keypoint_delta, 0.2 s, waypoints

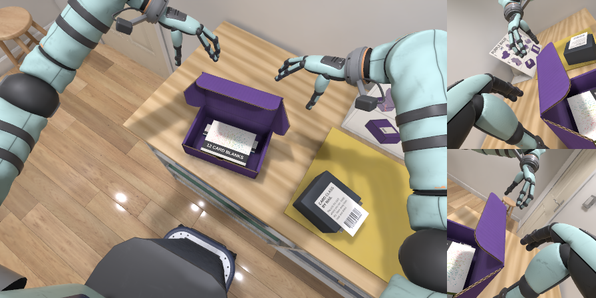R 163 391 299, -29 96 -2, -69 -19 69, 81, tips 13 -7 104, 18 86 105, 3 86 105. L -60 392 391, 19 96 -21, -98 19 -3, 81, tips 13 8 104, 18 -85 106, 4 -87 105. Base. Camera 1440, 1 93 38, 100 -1 0

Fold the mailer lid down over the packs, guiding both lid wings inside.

R495504516493498491492498490t500500500i500499500m500500500 L514505508502496488501495487t501500500i500498499m499500500 B500500500
